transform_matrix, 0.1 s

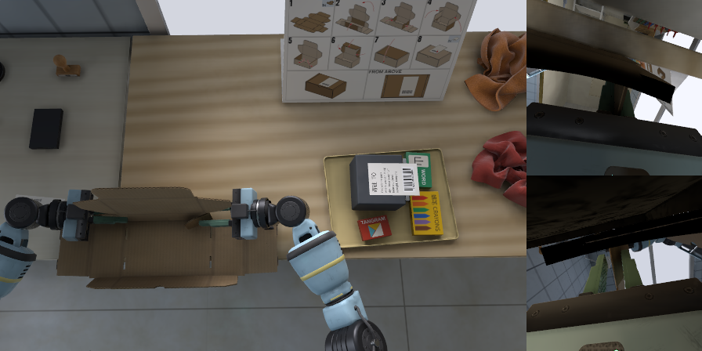R 587 -75 42, 0 97 -23, -100 0 -1, 23. L 586 118 42, -1 -98 -21, 100 0 -5, 2. Base. Camera 411 -213 1023, 27 0 -96, -1 -100 0
right matrix: 0.006 -1.000 -0.001 0.587 -0.234 -0.002 0.972 -0.075 -0.972 -0.005 -0.234 0.042; gripper: 0.023
left matrix: -0.048 0.999 -0.008 0.586 0.209 0.003 -0.978 0.118 -0.977 -0.048 -0.209 0.042; gripper: 0.002
base: 0.000 0.000 0.000

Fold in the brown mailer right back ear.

right matrix: 0.001 -1.000 0.016 0.585 -0.234 0.015 0.972 -0.087 -0.972 -0.005 -0.234 0.045; gripper: 0.022
left matrix: -0.045 0.999 -0.010 0.586 0.209 -0.001 -0.978 0.118 -0.977 -0.046 -0.209 0.040; gripper: 0.000
